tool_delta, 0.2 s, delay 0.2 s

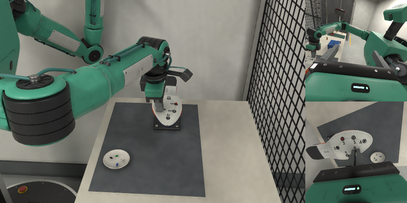R 15 541 763, 10 98 18, -16 19 -97, 4. L -258 230 1038, -18 7 -98, -98 -11 17, 110. Camera 713, -1 56 83, 100 1 0

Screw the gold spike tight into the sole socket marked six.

R500501501501500605496 L500500500500500500500
